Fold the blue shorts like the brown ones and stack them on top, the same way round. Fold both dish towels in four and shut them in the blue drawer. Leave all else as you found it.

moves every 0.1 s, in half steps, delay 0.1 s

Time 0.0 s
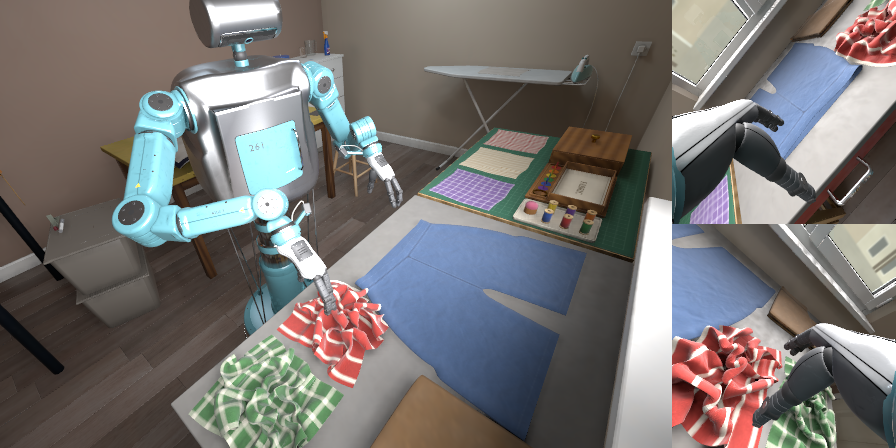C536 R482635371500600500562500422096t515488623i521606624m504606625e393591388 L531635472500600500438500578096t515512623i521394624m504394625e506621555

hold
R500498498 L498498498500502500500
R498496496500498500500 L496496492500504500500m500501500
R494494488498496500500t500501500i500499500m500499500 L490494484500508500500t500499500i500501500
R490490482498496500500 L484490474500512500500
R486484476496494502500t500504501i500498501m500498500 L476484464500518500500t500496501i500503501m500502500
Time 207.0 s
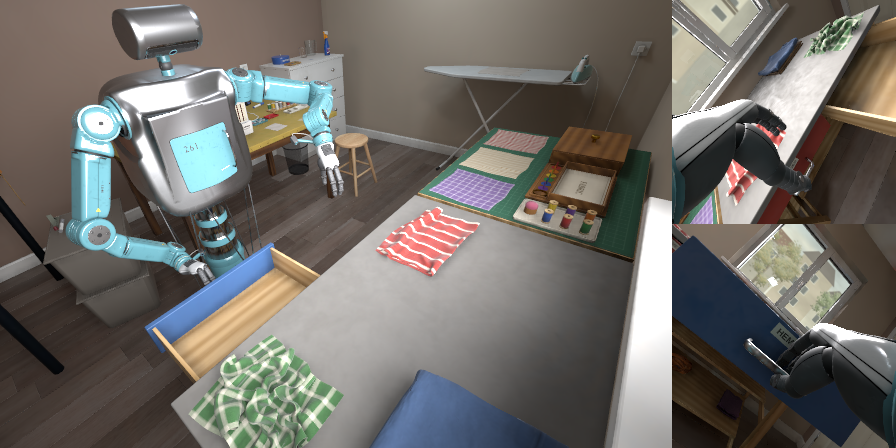C536 R385694435555571455555429455008t515535623i521558626m500558625e319624428 L489627480501600496457504590081t515501624i521406625m504405625e481577577

Rt500485501i500517498m504516499
Rt500492500i500510499m503511500
Rt500499500i500502501m503503501
R500498500i500498501m501498501
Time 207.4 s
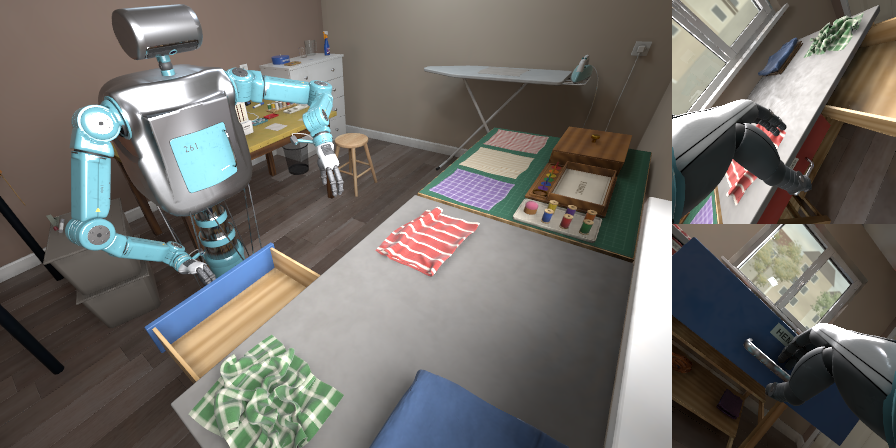C536 R384694435555571455555429455037t515521624i521573624m503573624e318624428 L489627480501600496457504590081t515501624i521406625m504405625e481577577

R494494504i500497501
R486488510
R476478520e488494494
R470466526t500499500i500501500m500501500
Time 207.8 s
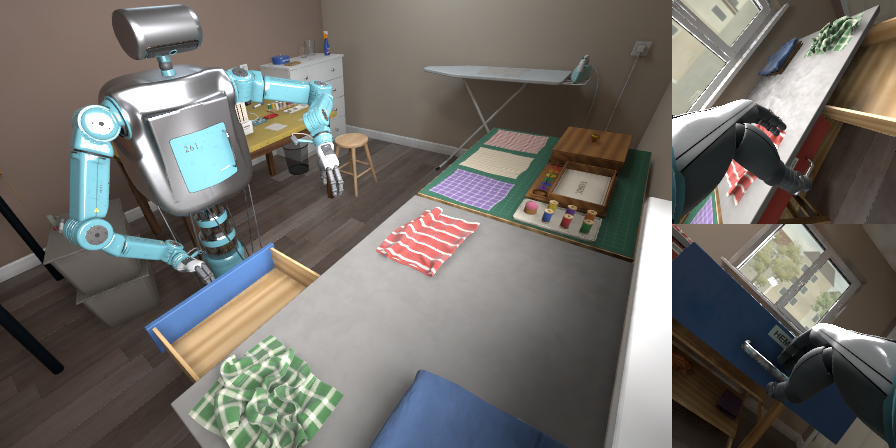C536 R382693437554571455555429455032t515523624i521570626m504571625e317624428 L489627480501600496457504590081t515501624i521406625m504405625e481577577

R476452520502496504500 L500498500500504500500
R484442510506492508500t500497500i500503500m500503500 L496498498500508500500
R498434498510488514500 L490494494500512500500
R508430490512484518500t500497500i500503500m500503500 L484492490500518500500
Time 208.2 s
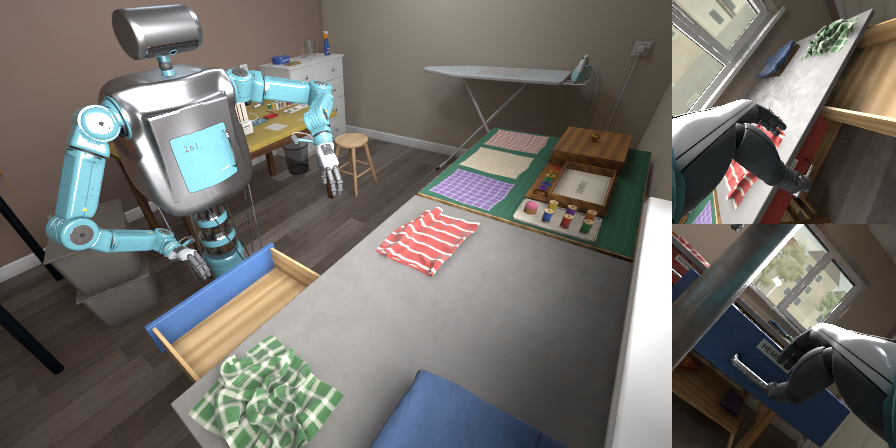C536 R378682441553575460560434455036t515521624i521572626m504572625e312619423 L488627480501600496461504592081t515501624i521406625m504405625e481577577

R514430486514480522500t500497500i500503500m500503500e478426432 L478488486502520500500
R516430484514480522500t500497500i500503500m500503500e482422436 L476486486502520500500
R520430482512478520500t500496500i500503500m500503500 L476484486500520500500
R524432482510476518500 L476486486500520500500
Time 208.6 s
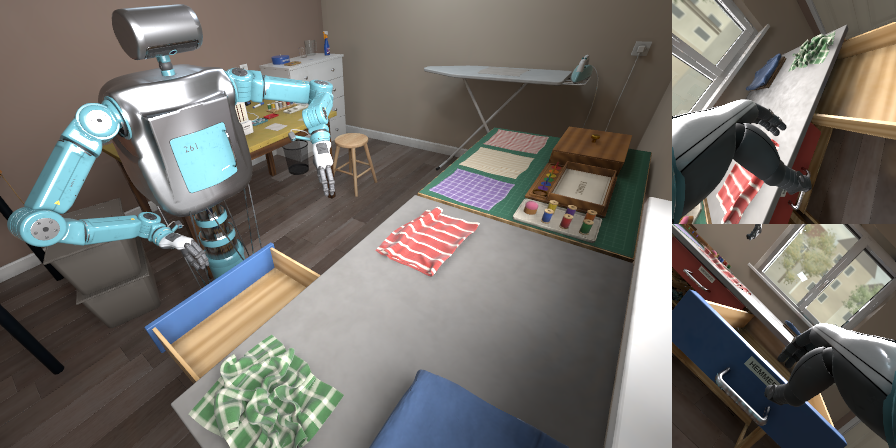C536 R381667438544586474575449459043t515518624i521576626m504576625e307604409 L484624477501600497474503597081t515501624i521406625m504405625e481576575

R530434482506474516500t500497500i500503500m500503500 L478486486500520500500
R536436480504472516500 L478488486500520500500
R544436478502472516500t500497500i500503500m500503500 L478488488500520500500
R550436478502472514500 L478488488500522500500
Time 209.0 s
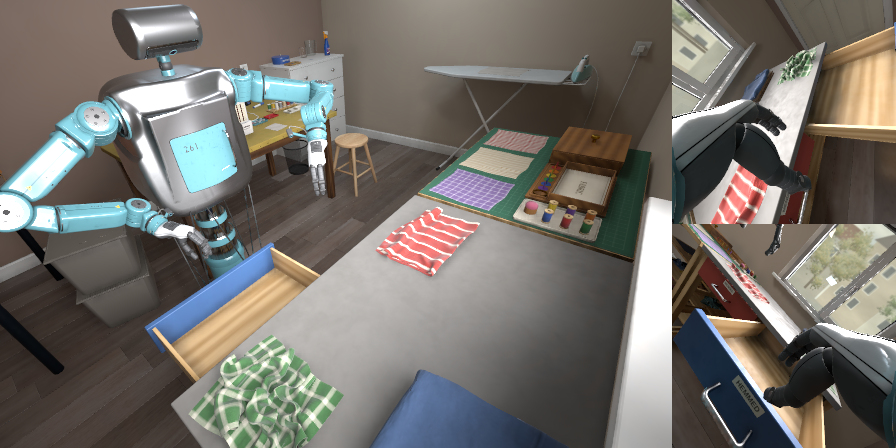C536 R387654434536592486588461473049t515515624i521578626m504579625e303588401 L479622474500600497489503599081t515501624i521406625m504405625e482576572

R556438478504472514500t500496500i500504500m500503500 L478488488500522500500
R562438478504472516500i500503500 L478486486500520500500
R564440478502470516500t500496500i500504500m500504500 L478486486500520500500
R566444478502470516500e550458472 L478488486500520500500
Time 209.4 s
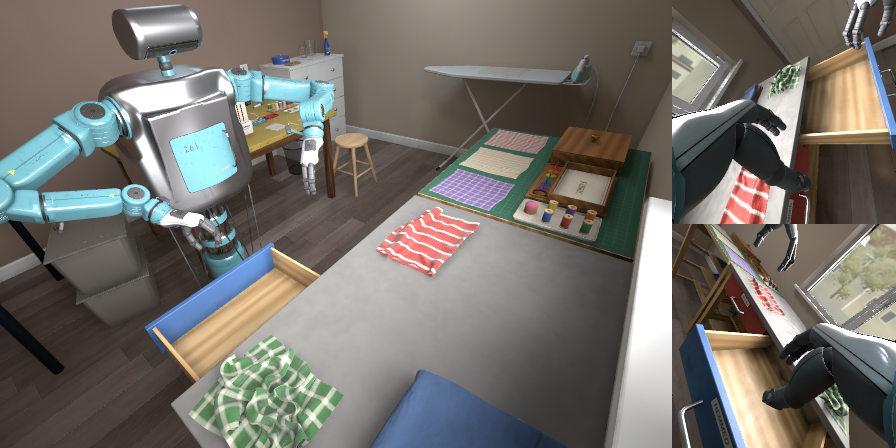C536 R399640430528596494596472492055t515512624i521582626m504582625e305577396 L474619471500600497505503600081t515501624i521406625m504405625e483575569

R566446478504472516500t500497500i500503500m500503500e560454472 L478488488500520500500
R566448480504472516500m500502500e566450474 L478488488500520500500
R562452482502472514500t501497500i500503500m500503500e568442478 L478488488500520502500
R560456484500470512500e570442484 L478488488500520502500
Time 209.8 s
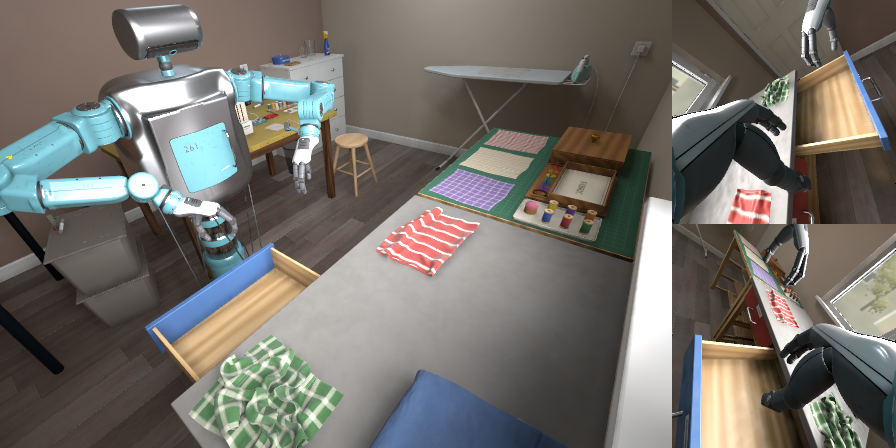C536 R413629426517598501598483512062t515509624i521585626m504585625e317567391 L469616469500600497520503598081t515501624i521406625m504405625e484574565

R560458486498470510500t500496500i500503500m500504500 L480488486500520500500
R558460490498468508500t500497500 L478488486500520500500
R558462490498468506500t500496500i500504500m500503500 L480488488500520500500
R560462492498468506500m500502500 L478488488500518500500
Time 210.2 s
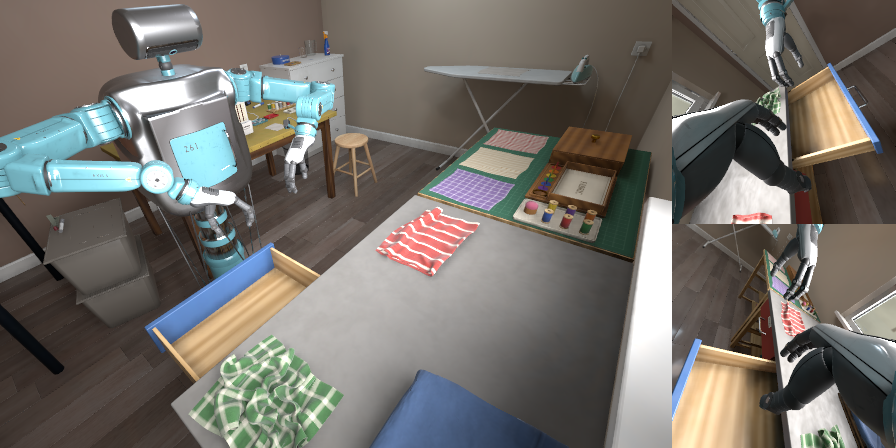C536 R425621423510599502593490535069t515505624i521588626m504589625e332556388 L465614466499600497534503594081t515501624i521406625m504405625e484574560

R560464496498468506500t500497500i500504500m500503500 L480488488502518500500
R560468498498468506500t500497500m500503500 L480488488502520500500i500499500
R560472498496468504500t500497500i500503500m500504500 L480488488500520500500
R558474500496470504500t500497500 L480488488500516500500
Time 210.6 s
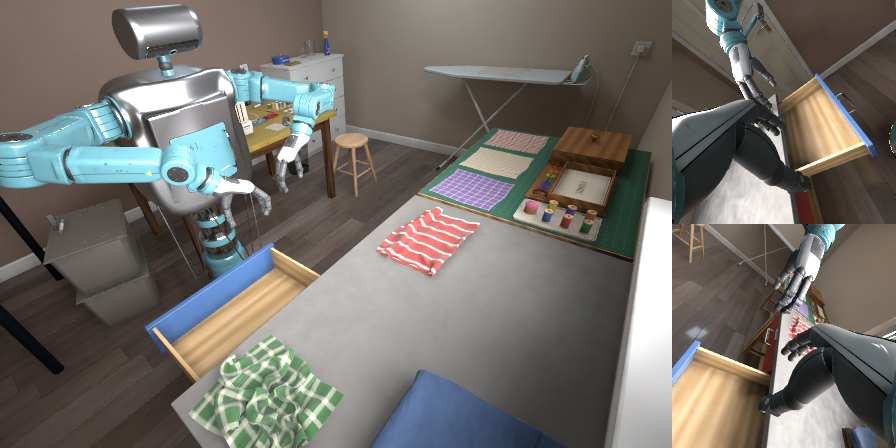C536 R438613422505600503583494555076t515502624i521592626m504592625e347553390 L460611463499600498547503588081t515501624i521405625m504405625e484574555

R550478500498474504500t500497500i500502500 L484490490500514500500
R540484500498480504500i500502500m500502500 L488494492500512498500
R526490500498486502500 L490496496500508500500
R514494500500492500500 L494498498500504500500
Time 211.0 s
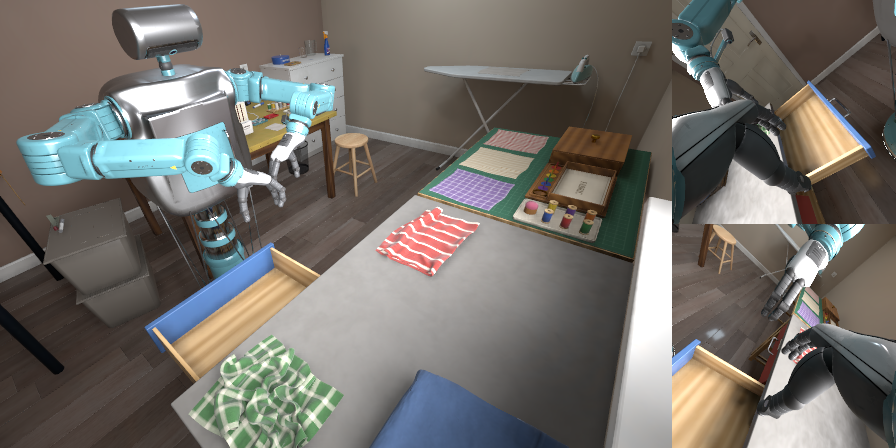C536 R448609422502600501572498569082t515498624i521595626m504595625e360554393 L457609461499600498556502583081t515501624i521405625m504405625e484573551

R506498500
hold
L500500500
hold
R500502500
R500512500e502534496 L500510500e500520496
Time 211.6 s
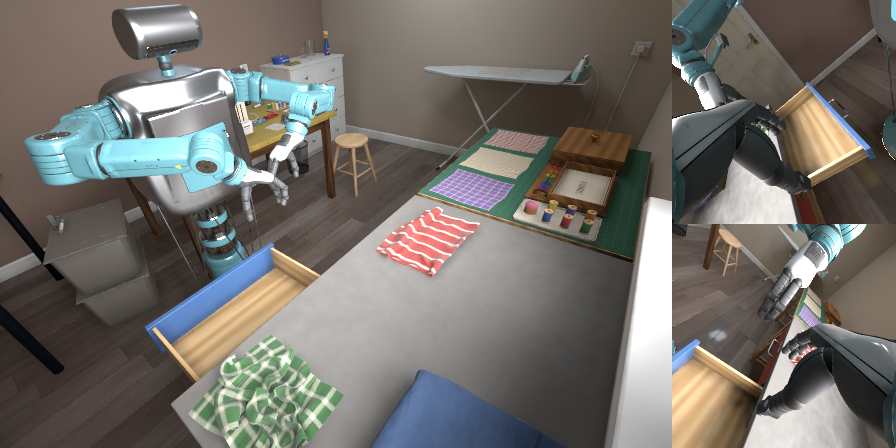C536 R449608422502600502570497571082t515498624i521595626m504595625e363555394 L457609461499600498557502582081t515501624i521405625m504405625e484573550

R500528500e502576494 L500528498e500552492
R502544498500500502500e504602492 L502544498502500502500e500574490
R502554496e506608494 L502552498e500582490
R500554500e506600496 L500554500e500578492
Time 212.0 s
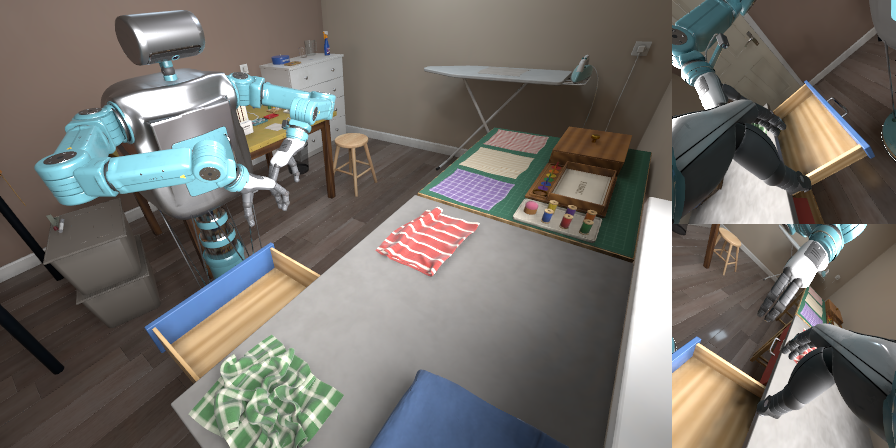C536 R449614422501600502571498571082t515498624i521595626m504596625e363568393 L457615461499600498557502582081t515501624i521405625m504405625e484582549

R500546500e504582496 L500546500e502566494
R500540500e506572496 L500542500e504558494
R500542500e506572496 L500542500e504560494
R500540500e506570496 L500538500e506558492
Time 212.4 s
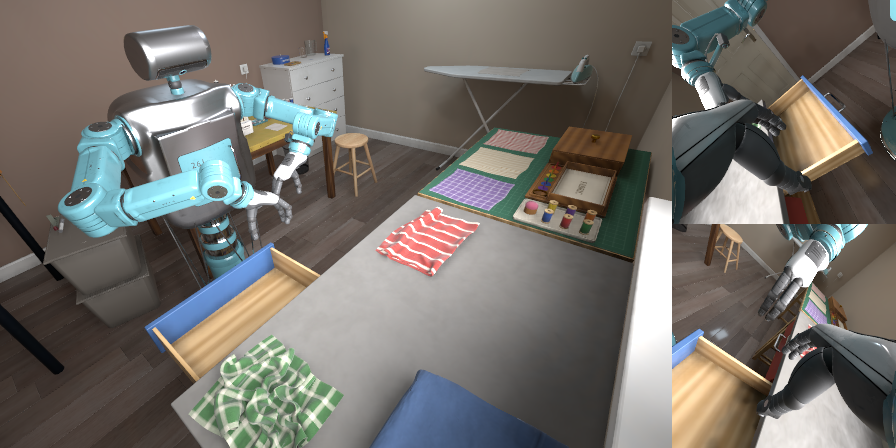C536 R449625422501600502571498571082t515498624i521595626m504596625e364587392 L457625461498600499557502582081t515501624i521405625m504405625e484597547

R500538502e508572498 L500538500e506560492
R500532502e510572498 L498534500e506558490
R500520500e510562500 L498522500e506548488
R498506500e508538502 L500506502500500498500e502526492
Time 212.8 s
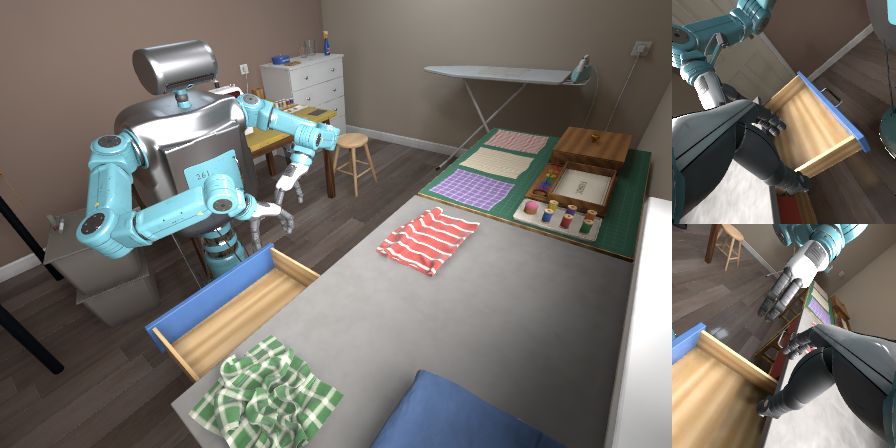C536 R449633422501600502571498571082t515498624i521595626m504596625e366603392 L457633461498600499557502582081t515501624i521405625m504405625e486610546

R498498502
L498498502
hold
hold
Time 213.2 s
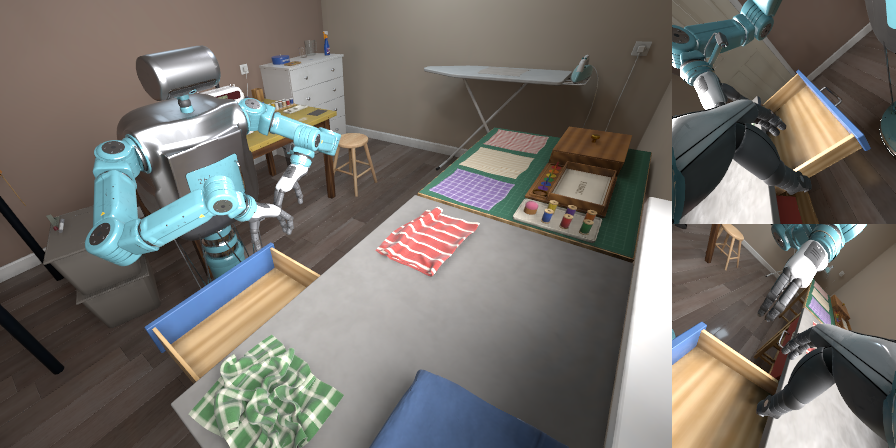C536 R449633422501600502570498571082t515498624i521595626m504596625e367607392 L457634461499600498557502582081t515501624i521405625m504405625e486613545

B501502500
B503510500
B506522500
B509535501
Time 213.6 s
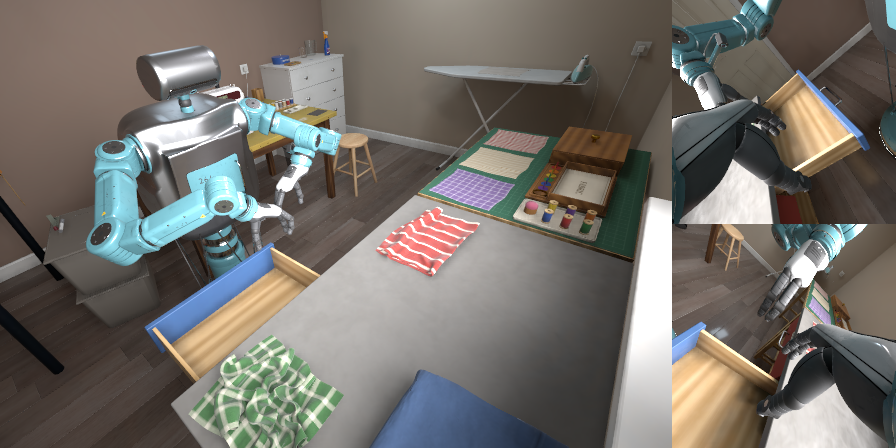C536 R450633423501600502570498571082t515498624i521595626m504596625e368607393 L458634462499600499557501582081t515501624i521405625m504405625e487613546

R504502502498500500500 B512546501
B514553501
B515558501
B516559501
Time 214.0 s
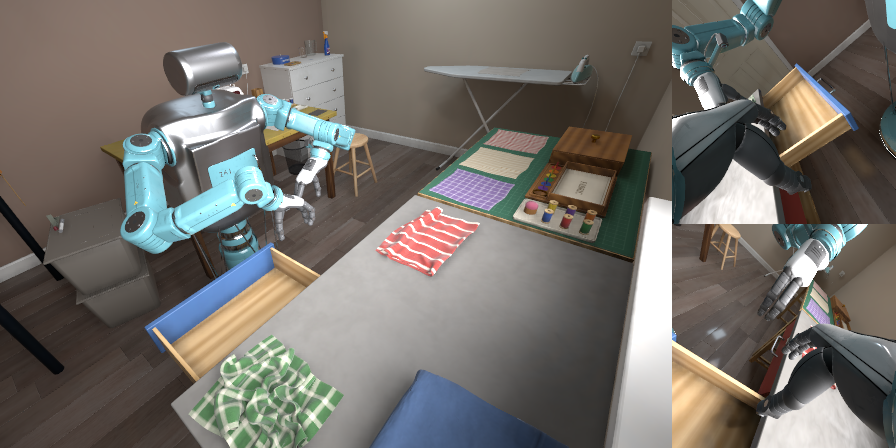C536 R466634434502600501570498571082t515498624i521595626m504596625e384607404 L474634474499600499556502583081t515501624i521405625m504405625e503613557

B515558500
R500500500 B514553500
B512546501
B509536501
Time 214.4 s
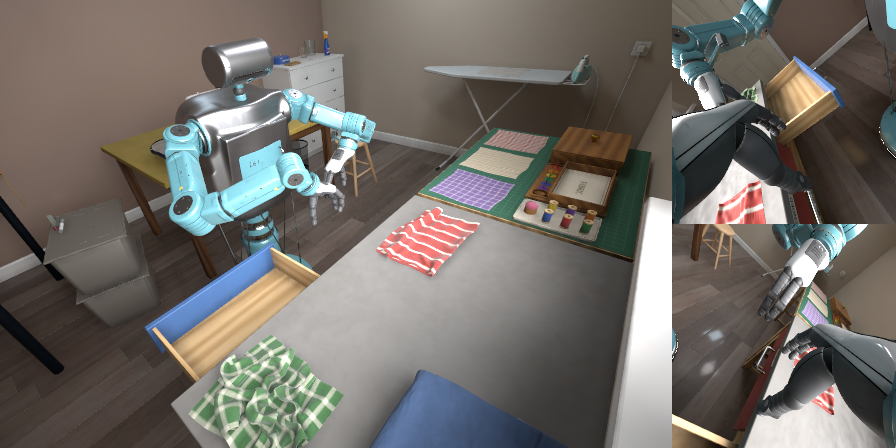C536 R488634450501600501570498571082t515498624i521595626m504596625e406607420 L496634490499600498556502583081t515501624i521405625m504405625e524613573

B506524500
B503511500
B505504500
B513505500
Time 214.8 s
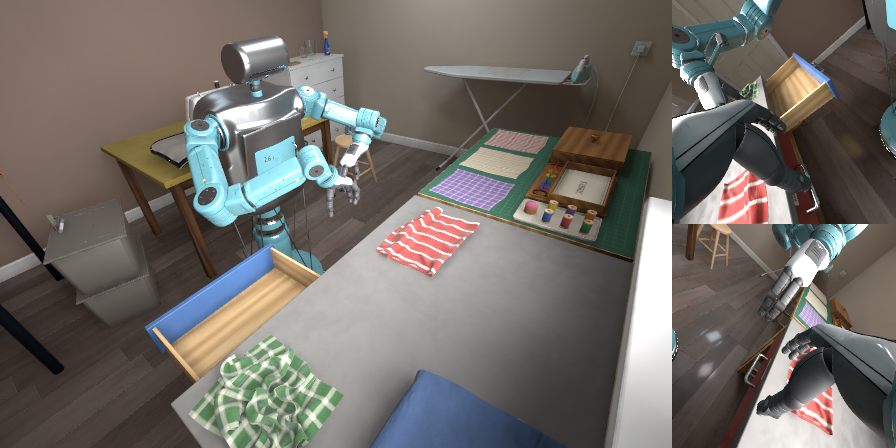C536 R498634458501600501570499571082t515498624i521595626m504596625e416607427 L506634497499600498556502583081t515501624i521405625m504405625e534613580

B525512500
B536519500
B545524500
B551527500
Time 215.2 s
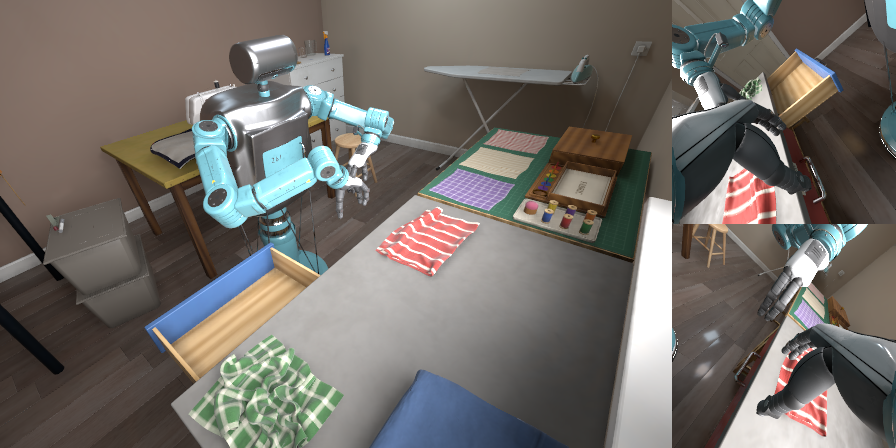C536 R508633455502600501570498571082t515498624i521595626m504596625e426607424 L516634494499600499556502583081t515501624i521405625m504405625e544613578

B554528500
B554528500
B551527500
B546524500
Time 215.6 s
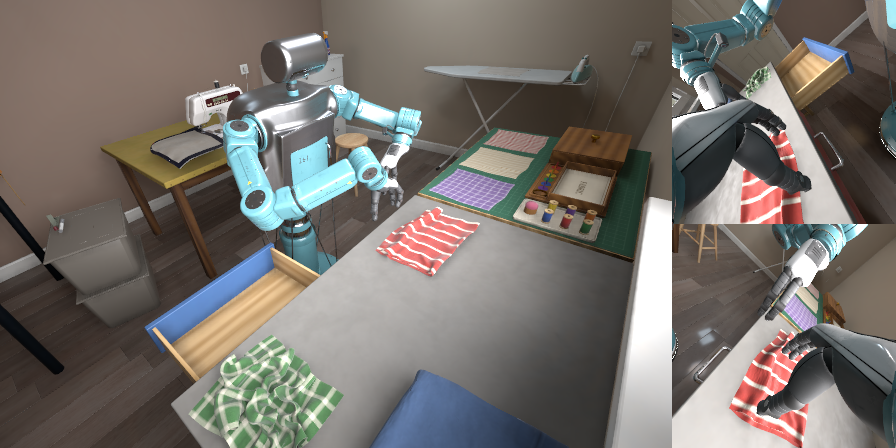C536 R534634449501600501570498571082t515498624i521595626m504596625e452607419 L542634489499600499556502583081t515501624i521405625m504405625e570613572

B538519500
B528514500
B516508500
hold
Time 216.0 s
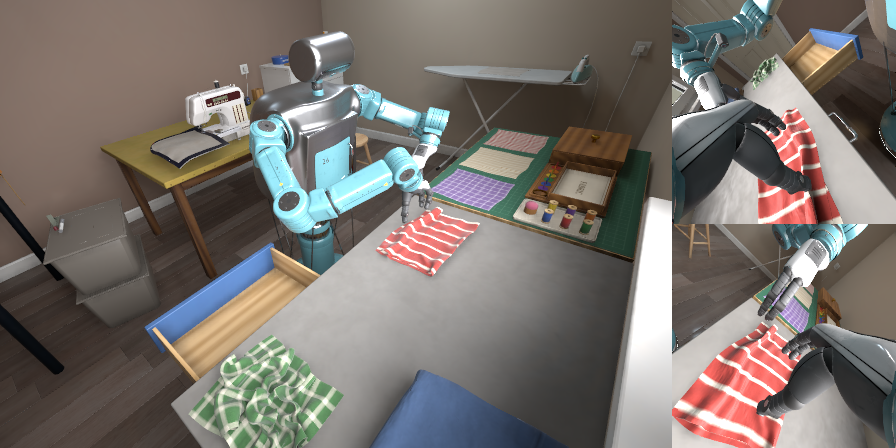C536 R554634445501600501570498571082t515498624i521595626m504596625e471607415 L561634485499600499556502583081t515501624i521405625m504405625e589613568

hold
hold
hold
hold
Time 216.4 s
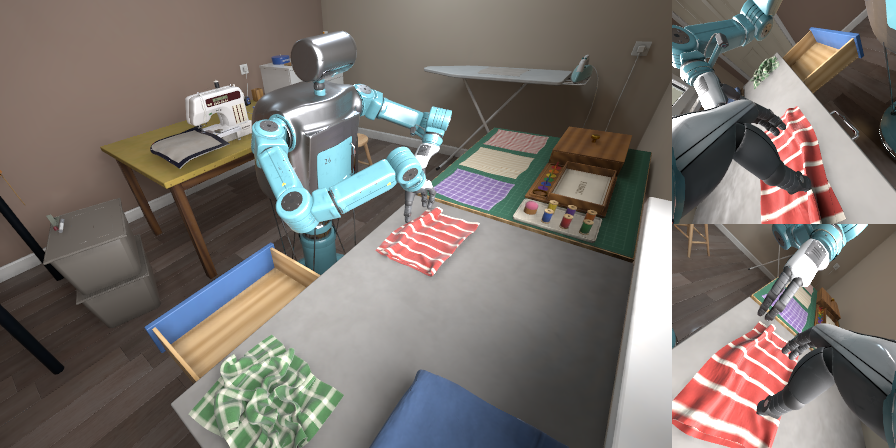C536 R554633445502600501570498571082t515498624i521595626m504596625e472607415 L562634485499600499556502583081t515501624i521405625m504405625e590613568

hold
R506502500 L498502496
R516506498 L496506488500502500500
R532512496500498500500 L492512478500504500500
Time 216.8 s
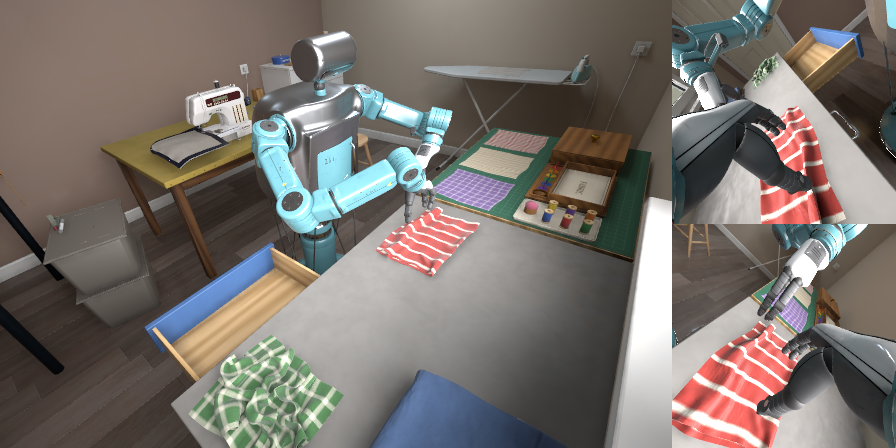C536 R555634445501600501570498571082t515498624i521595626m504596625e473607415 L562634484499600499556502583081t515501624i521405625m504405625e590614568

R544518496i500499500m500499500 L490516470500504500500
R556528496500498500500 L488526464500506500500
R562536496500498500500t500501500 L486534460500508500500i500501500
R558542496500498500500 L484542460500508500500
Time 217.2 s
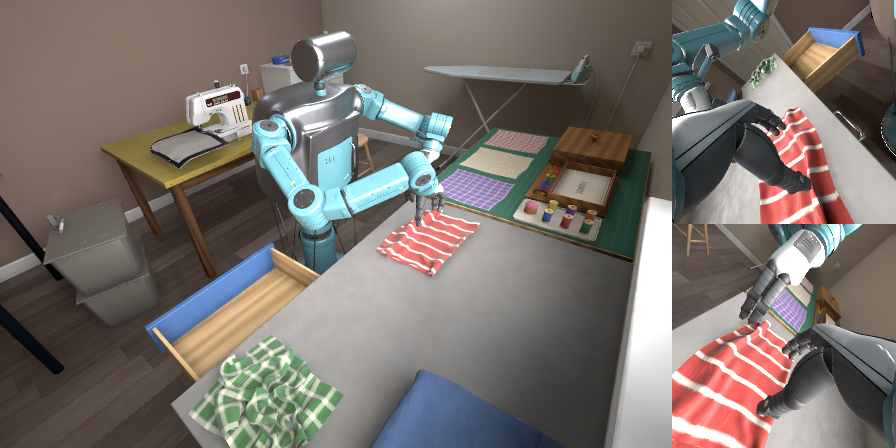C536 R564638444501600501569498572082t515498624i521595626m504595625e480608419 L560638478499600499559502581081t515501624i521405625m504405625e589615562

R552544498500498498500i500501500 L486546462498508500500
R544548500500496498500i500500499 L488548470498508500500
R534552502 L492552476500508500500
R524556502i500499500 L494554480500506500500
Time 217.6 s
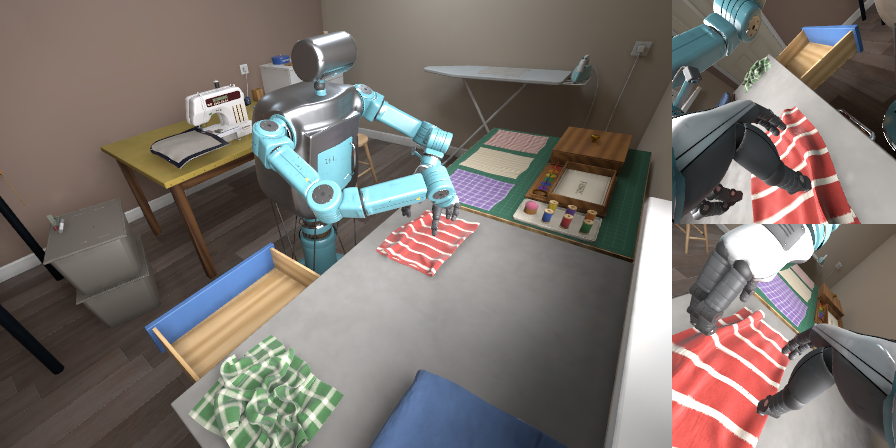C536 R575647444501600502567498574081t515499624i521595626m504595625e491609426 L557647471498600499564502577081t515501624i521406625m504405625e585619555

R518558502 L494558484
R512556504 L496554490498502500500
R508548504 L498546494
R504534502 L498534496
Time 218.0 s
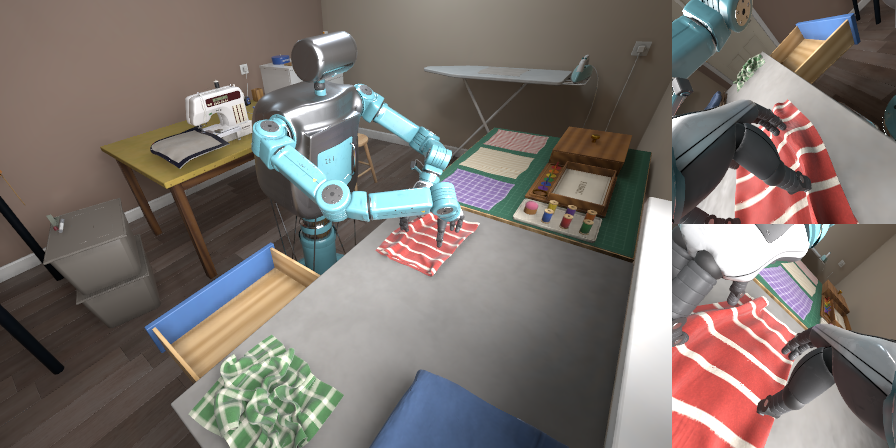C536 R579659444501600502567498574080t515499624i521594626m504595625e495612432 L556659467498600499566502575081t515501624i521406625m504405625e582624553

R502520500 L498522498
hold
hold
R500500500
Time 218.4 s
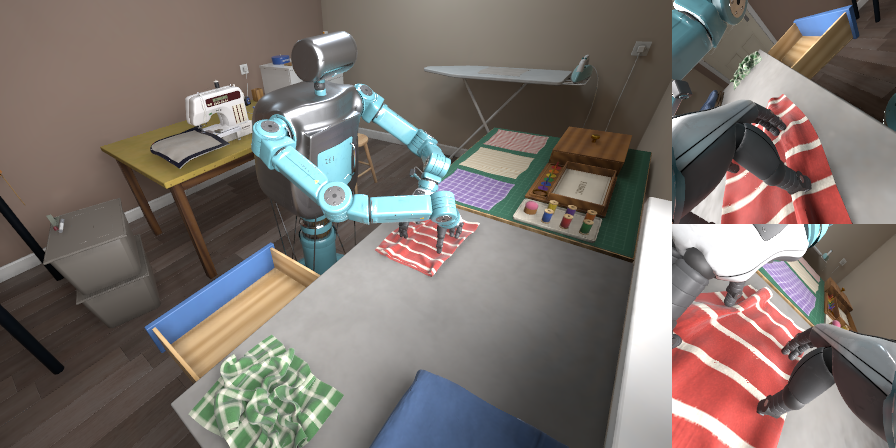C536 R580664445501600502567498574080t515499624i521594626m504595625e495614433 L555664467498600498566502575081t515501624i521406625m504405625e581626553

hold
hold
R500504500 L500504500
R500506500 L500506500
R500508500 L500508500502502498500
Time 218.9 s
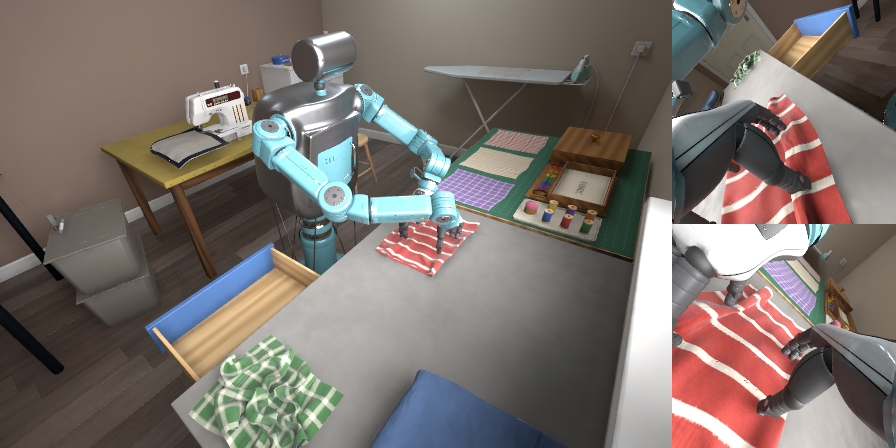C536 R580665445501600502567498574080t515499624i521594626m504595625e495614433 L555665467498600498566502575081t515501624i521406625m504405625e581626554

R500508500 L500508500
R500508500 L500508500500500500500
R500508500 L500508500
R500510500 L500510500t500499500
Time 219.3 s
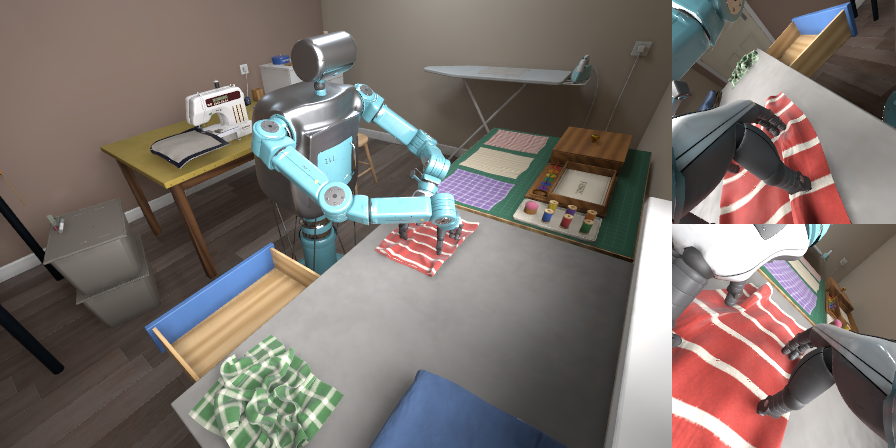C536 R580666445502600502567498574081t515499624i521594626m504595625e495615434 L555666467499600499567502574081t515502624i521406625m504405625e580626553

hold
hold
R500508498500500500500t500503500i500498499m500498500 Lt500496500i500502500m500502500
Rt501511501i500495500m500497500 Lt500489501i500505500m500503500
Rt501521501i500489501m501493500 L502508500t501479501i500512501m500507500
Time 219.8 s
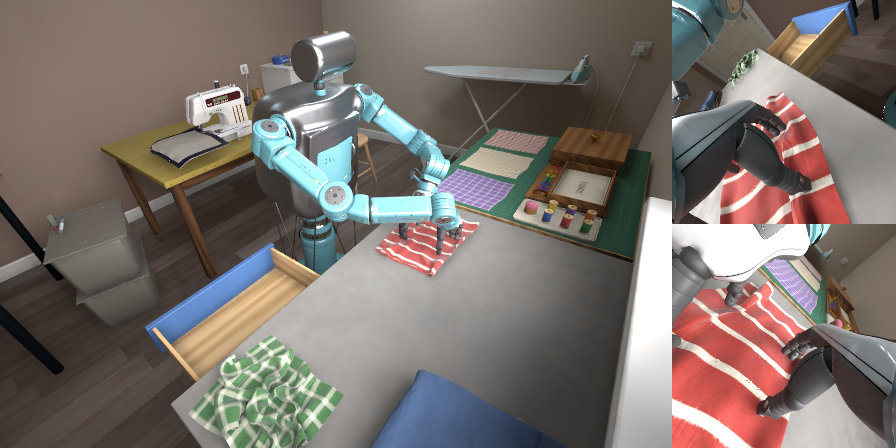C536 R580666445501600501567498574081t515498624i521593625m504594625e496615434 L555666466499600499567502574081t515502624i521406625m504406625e580627553

Rt501526500i500487501m501491500 Lt501474500i500515501m500509500
R500510498t501522499m500492500 Lt501475499i500514500m500509500
Rt501514499i500494499m500494500 Lt501484499i500509499m500506500
R500510500i500496499m500495500 L500508502t501492499m500505500
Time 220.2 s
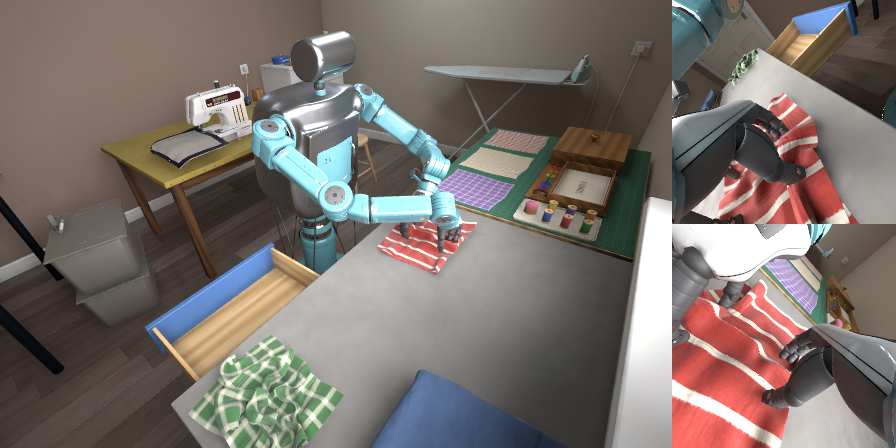C536 R580666445501600500567499574054t515514625i521581626m504586625e496615434 L556666466500600499567501574052t515484625i521418626m504414625e580626553

Rt500501500i500500499m500498500 L500508502t500501500i500500499m500502500
Rt500494500i500506500m500502500 Lt500510500i500494500m500497500
Rt500488500i500510500m500506500 Lt500516500i500490500m500494500
R500508500t500487500 Lt500517500i500490500m500494500
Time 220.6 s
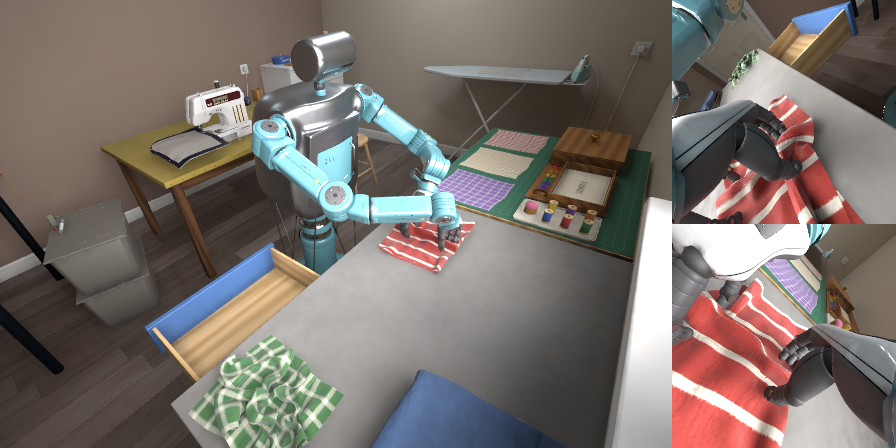C536 R580666445501600501567499574049t515517624i521580625m504583625e496615434 L555666466499600499567502574045t515479624i521421625m504418625e580626553

R498508498t500487500i500505500 Lt500516500i500492500
Rt500488500 Lt501513500i500495500
Rt501490500 Lt501510500
Lt501507500
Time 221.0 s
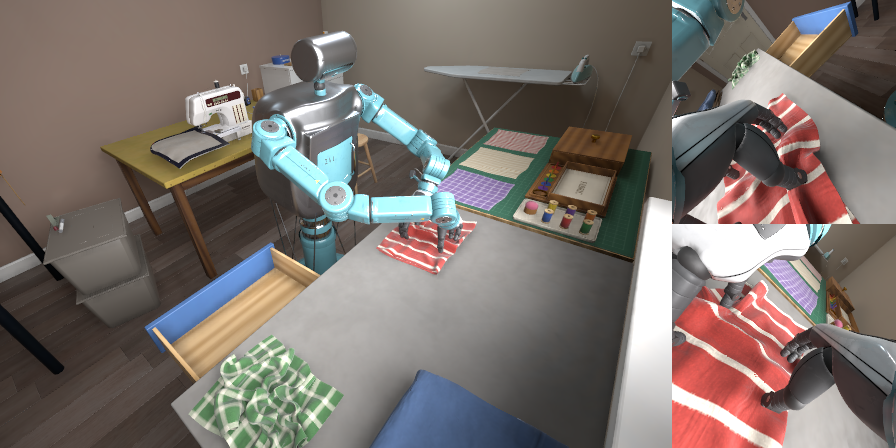C536 R580666445501600501567498574067t515507624i521588625m504588625e496615434 L555666466499600499567502574068t515494624i521410625m504412625e580626553

R498510496
Rt501501500i500498500m500498500 L502508502t500499500i500501500m500502500
Rt501508500i500495500 Lt500491500i500505500
Rt501525499i500485499m500492499 L502510502t501473499i500516500m500508500
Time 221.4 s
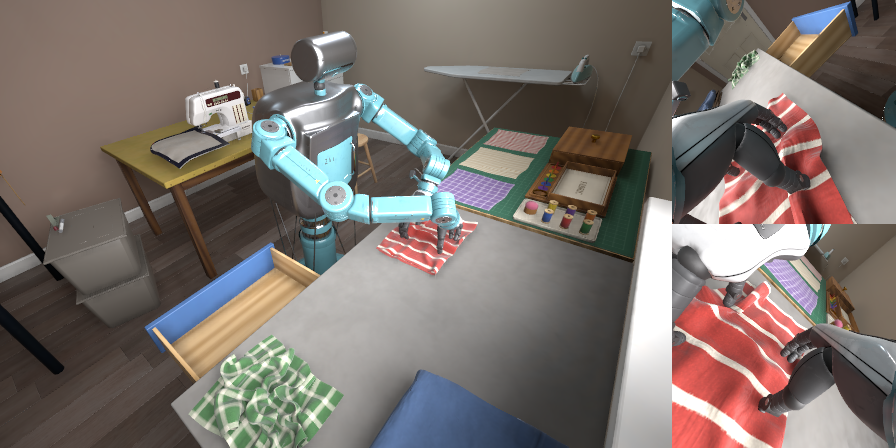C536 R580666445501600501567499574070t515502624i521587625m504588625e496615434 L555666466499600499567502574073t515499624i521410625m504412625e580626553

R498510496502500500500t503541494i499475497m500486498 Lt503457493i499527497m500514498
Rt503541492i499476496m500485498 L500510500t503454490i499528495m500517497
Rt502528493i500484497m500487499 L500510500i500522495m500516497
R500506500t500510497i500492498m500490499 Lt501487496m500512499
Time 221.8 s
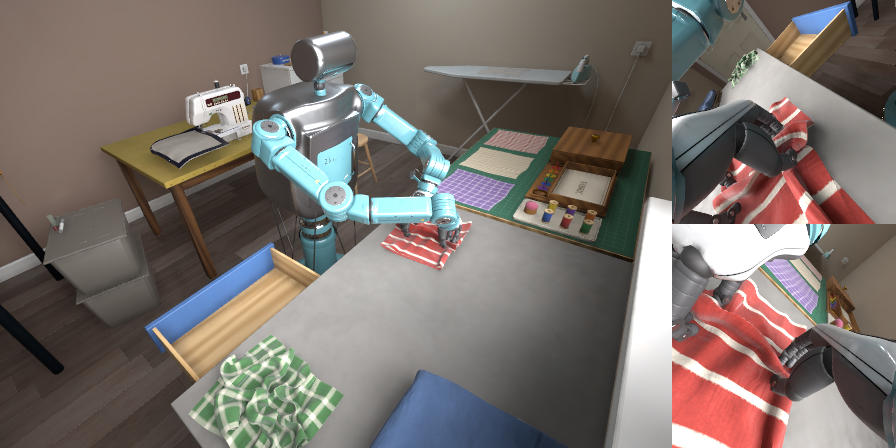C536 R580666445501600501567498574015t517539619i520563623m504574623e496615434 L555666466499600499567502574011t517458618i520436622m504427623e580627553

Rt499494503i500502501m500497501 Lt499504503i500501501m500503501
Rt498479506i500514503m500507502 Lt498521507i500489503m500491503
Rt498470506i501521503m500514502 Lt498532507i500480503m500484503
Rt499473503i501521502m500515502 Lt498530504i501478502m500484502
